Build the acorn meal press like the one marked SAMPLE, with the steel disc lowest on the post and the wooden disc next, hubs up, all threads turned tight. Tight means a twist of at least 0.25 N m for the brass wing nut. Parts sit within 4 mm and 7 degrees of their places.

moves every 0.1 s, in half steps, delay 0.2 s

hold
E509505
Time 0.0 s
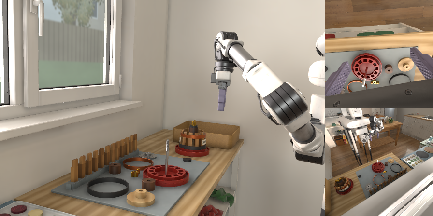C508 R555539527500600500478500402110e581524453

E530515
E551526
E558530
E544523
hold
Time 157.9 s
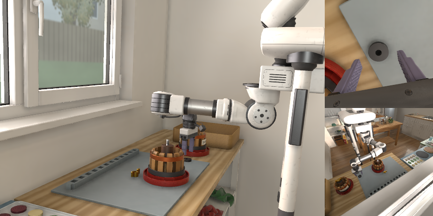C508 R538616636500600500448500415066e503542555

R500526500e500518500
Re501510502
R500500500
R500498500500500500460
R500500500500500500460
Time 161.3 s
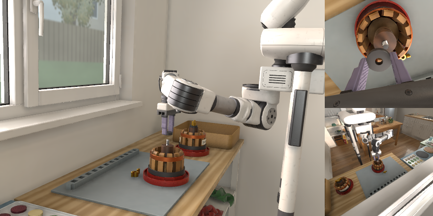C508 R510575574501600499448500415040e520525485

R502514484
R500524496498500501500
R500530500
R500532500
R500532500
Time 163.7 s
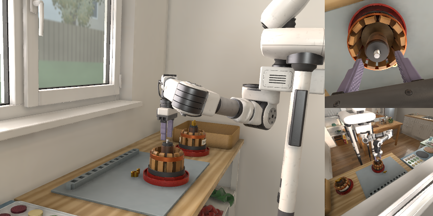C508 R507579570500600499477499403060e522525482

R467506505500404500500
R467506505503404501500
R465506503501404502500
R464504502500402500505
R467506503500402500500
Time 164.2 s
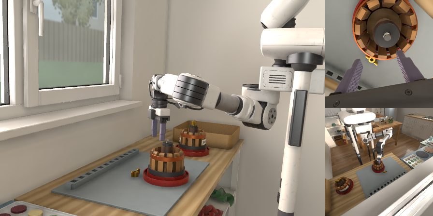C508 R498580571500600500561500421063e522519485

R467506503501404502503
R465504503501404502500
R465504503502404499500e491504510
R467506503502404499500e489514509
R467508503500404500505e492500512
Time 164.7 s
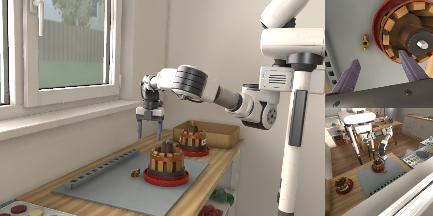C508 R489582572500600500600500498071e521515488

R465508503500404500500
R467518505500406500500
R471552503500416500500
R475586502501430502500
R483608500501458502500
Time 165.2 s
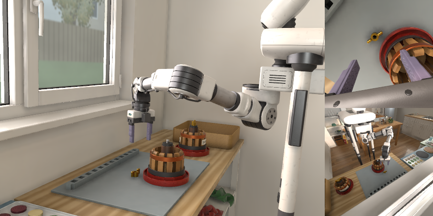C508 R480588573500600500567500574076e518515493

R494610500500484500500
R500590500500496500500
R500562500
R500530500
R500510500
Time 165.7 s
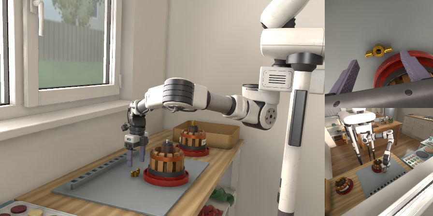C508 R478612573500600500551500586076e513526495

hold
hold
R500518500500496500500
R499538498500494500493
R499544498
R500536500
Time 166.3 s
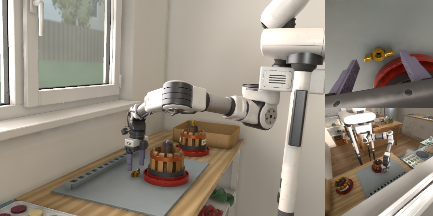C508 R478615573500600500551500586076e513527495

R501520502
hold
hold
R499500498500498500460
R499500498500498500460
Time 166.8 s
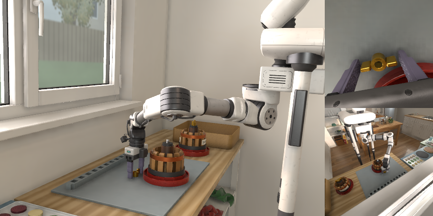C508 R478622573500600500549500587069e512531496

R500500500500500500490
R500500500500500500490
R500500500500500500490
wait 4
R500476500
R500446500
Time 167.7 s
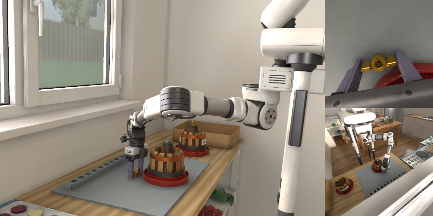C508 R478622573500600500549500587060e512531496

R500412500
R504392500500502500500
R520382496500504500500
R537386491500508500500e533450474
R563400485499514498500e533482459
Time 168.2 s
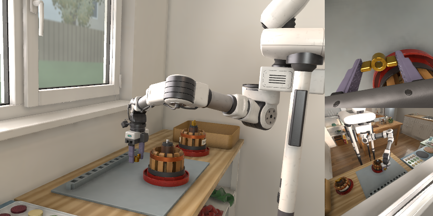C508 R479599573499600501550500587060e516518493

R582418480499518498500e536488455
R594434477499520498500e540482456
R597446478499520498500e532504457
R579462481499516498500e523516465
R551476488499510498500e515508479
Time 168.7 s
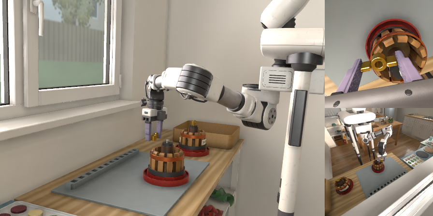C508 R500578568499600500563500578060e526514482

R526490494499506498500
R510496498
hold
hold
R504502511
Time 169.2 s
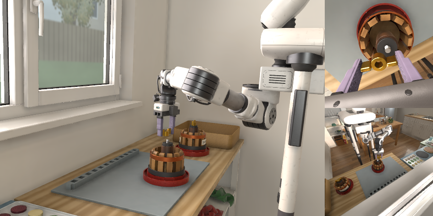C508 R508575566500600500567500574060e529515479

R510502520
R513502521
R511504517
R506510510
R501518504
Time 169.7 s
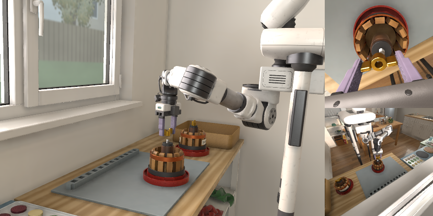C508 R510575570500600500567500575060e526514482

R501520502
R500518500
R500516500
R500516500
R500510500
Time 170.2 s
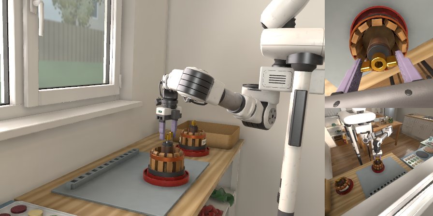C508 R510580570500600500567500575060e525516482

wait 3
R498500501
hold
hold
R499500503501520502500
R499500503501546502500
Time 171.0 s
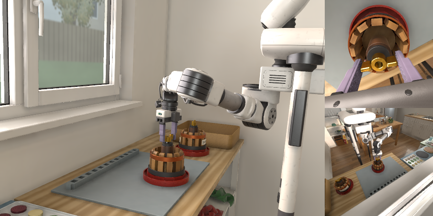C508 R510582570500600499567500575060e525517482

R499500503501570502500
R501502502501586502500
R501502502501592502500
R501502502501594502500
R501502502501596502500
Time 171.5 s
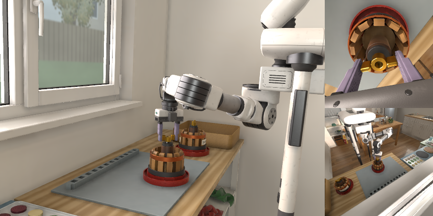C508 R510582570500600499598500521060e523522482

R500502500501596502500
R500502500501596502500
R500502500501596502500
R500502500501594502500
R500502500501592502500
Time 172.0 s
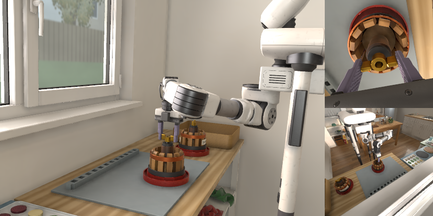C508 R510582570500600500579500439060e522529482

R500502500501576502500
R500502500501554502512
R500502500501530502500
hold
hold
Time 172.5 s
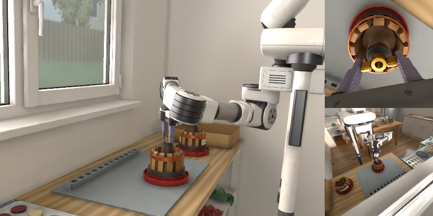C508 R510582570500600500532500405060e521534482

hold
hold
hold
hold
R457496506500492500500
R421492517500486500500e478504531
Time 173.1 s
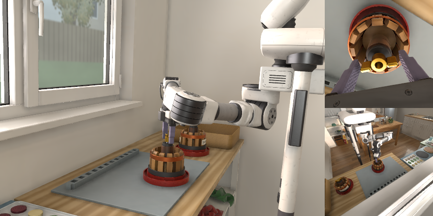C508 R510582570499600500531500405072e521534482

R432494540499482498500e467500546
R469494568502482499500
R512496573500482500500
R544496562500480500500
R567496533499480498500
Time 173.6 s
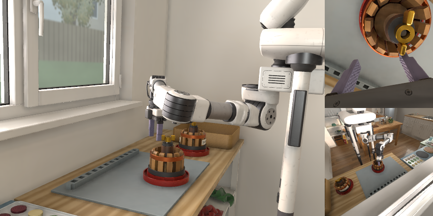C508 R497581581499600500544501410070e513533493

R569496505499480498500
R551500477501480497500
R529502454502480499500
R501502437500480500500
R472502436500482500500
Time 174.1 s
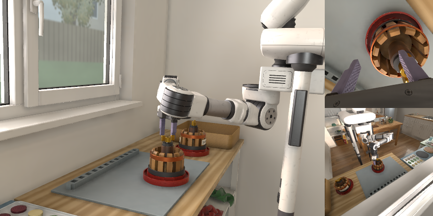C508 R511581581499600500559501419071e515531491

R446502451499482498500
R431500474499482498500
R436500506500482500500
R453500534501482502500
R483500554499484503500
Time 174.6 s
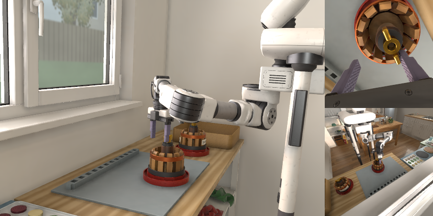C508 R498581571500600500572500431072e519532485

R513500559500484500500
R540500546500482500500
R555500525500482500500
R555500493500482500500
R543502463502482499500
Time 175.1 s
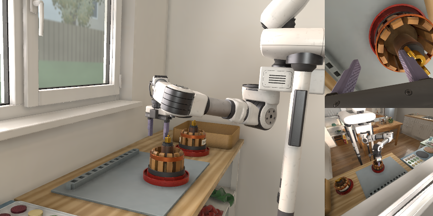C508 R502581583500600500582500443071e513529494

R517502439502482499500
R491500428500482500500
R463500435500482500500
R443502456500482500500
R439502488498482501500
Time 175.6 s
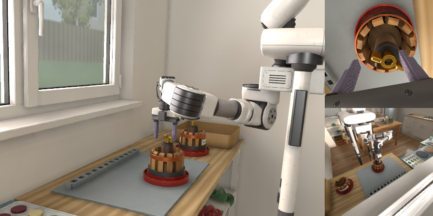C508 R504581569500600501591501458072e522530481

R447500519498484501500
R469500547500484500500
R495500562500482500500e463496554
R523500558500482500500e471500542
R544500540501482502500e486496523
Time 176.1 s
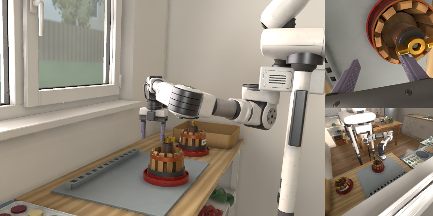C508 R494582575500600500596500473072e517529488

R554502506501482502500e505492496
R552502475500482500500
R536502445501482497500
R514500428500482500500
R483500427500482500500
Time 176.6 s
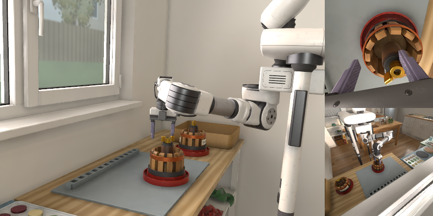C508 R506582574500600500599500490071e519528485

R461500440500484500500
R446502472499484498500
R444502505499482498500
R457500539498482501500
R477500557499482503500
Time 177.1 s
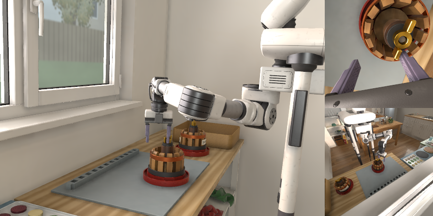C508 R497582563501600500600499506072e525529478

R505500561501482502500
R531500550500482500500
R551500520500482500500
R558500489500482500500
R547500457502482499500
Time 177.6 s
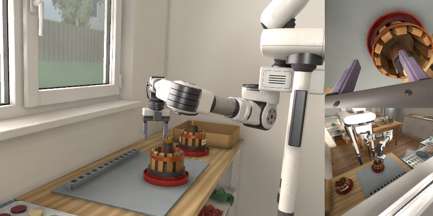C508 R499582575500600499597500522071e518525488

R534502441502484499500
R527502448
R518508460495502498500
hold
hold
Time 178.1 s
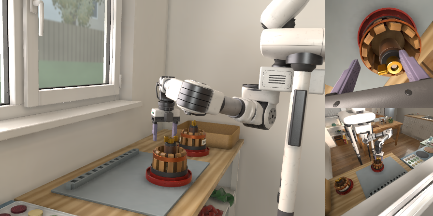C508 R508582568500600502594499535075e525525479

hold
hold
R488500492
hold
hold
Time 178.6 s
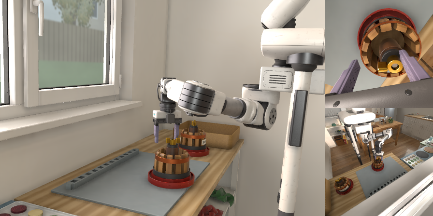C508 R508582567501600501594499534074e526525478

R495500498497496503500
R506500504497486503493
R516500507498466501500
R522500502500442500490
R522500496500428500500e512480493
R520500492500424500500e514480492
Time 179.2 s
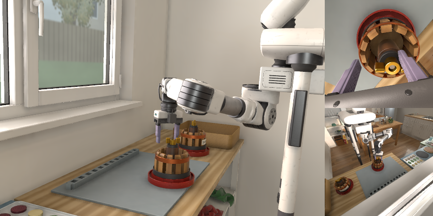C508 R510583567500600500586500551062e526522479

R517500493500436500500
R513500495500454500500
R508500499500472500500
hold
hold
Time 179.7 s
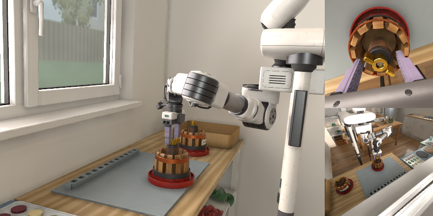C508 R515582566500600500547500588062e529517477

hold
R499500498500498500500
R499500498500496500460
R500500500500498500460
R500500500500500500460
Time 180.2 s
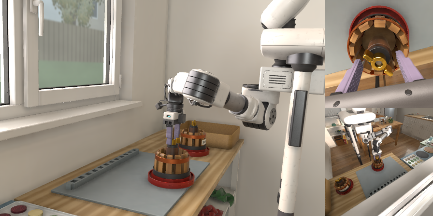C508 R515583566500600500543500590062e529517477

hold
hold
R500500500500500500460
R500500500500500500465
hold
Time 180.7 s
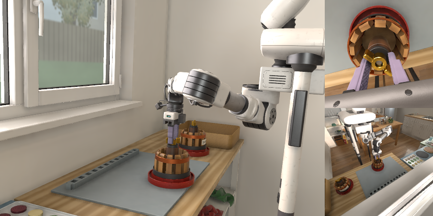C508 R515582566500600500543500590026e529517477

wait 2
R500500500500508500500
R500500500500518500500
R500500500500524500500
R500500500500496500500
hold
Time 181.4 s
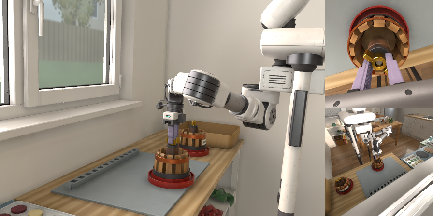C508 R515582566500600500550500587026e529518477

hold
hold
hold
R500500500500500500517
hold
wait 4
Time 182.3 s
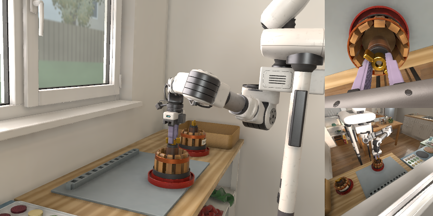C508 R515582566500600500545500589033e529517477

R500496500500500500505
R500480500
R500458500500500500510
R500432500
R500414500500500500509
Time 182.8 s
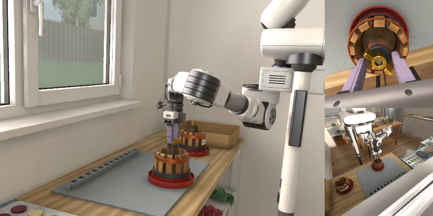C508 R515580566500600500545500589054e530516477

R500406500
R502410499499500498504
R500428500
R501452502
R501476502
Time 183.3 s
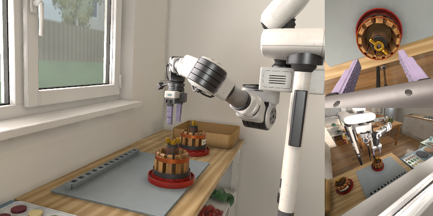C508 R515557566500600500545500589070e534507478

R500492500
hold
hold
hold
hold
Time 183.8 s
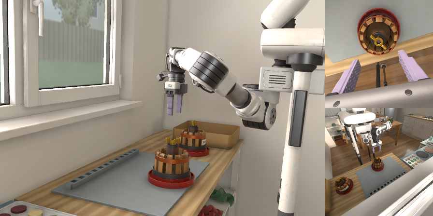C508 R515552566500600500545500589070e534505479

hold
hold
hold
hold
hold
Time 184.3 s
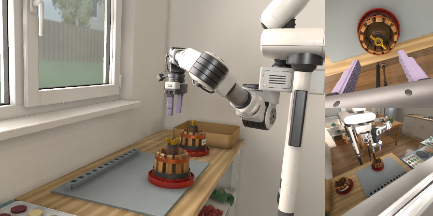C508 R515552566500600500545500589070e534505479

hold
hold
hold
hold
hold
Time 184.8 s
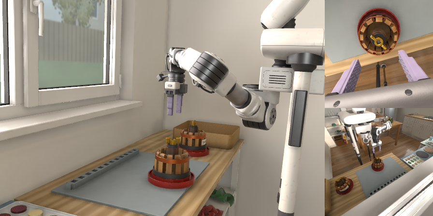C508 R515552566500600500545500589070e534505479

done
